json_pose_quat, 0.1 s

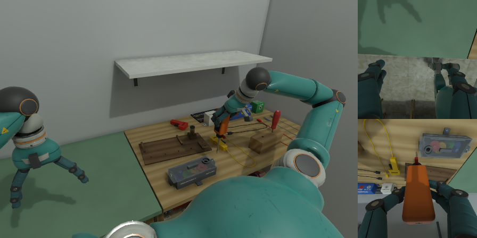R 423 -232 246, 51 6 -86, -10 99 0, 35, tips 0 -26 145, 12 27 146, -12 27 146. L 361 361 221, 0 0 -100, 0 -100 0, 126, tips 0 75 145, 12 -74 147, -12 -74 147. Base. Camera -94 239 617, 78 -41 -48, -46 -89 2
{"right": {"position": [0.423, -0.232, 0.246], "rotation": [0.264, -0.049, 0.963, 0.016], "gripper": 0.035, "thumb": [0.000, -0.026, 0.145], "index": [0.012, 0.027, 0.146], "middle": [-0.012, 0.027, 0.146]}, "left": {"position": [0.361, 0.361, 0.221], "rotation": [0.000, -1.000, -0.001, 0.000], "gripper": 0.126, "thumb": [0.000, 0.075, 0.145], "index": [0.012, -0.074, 0.147], "middle": [-0.012, -0.074, 0.147]}, "base": [0.000, 0.000, 0.000]}

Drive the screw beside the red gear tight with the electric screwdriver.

{"right": {"position": [0.423, -0.214, 0.239], "rotation": [0.263, -0.047, 0.963, 0.019], "gripper": 0.021, "thumb": [0.000, 0.009, 0.128], "index": [0.012, -0.002, 0.135], "middle": [-0.012, -0.002, 0.135]}}
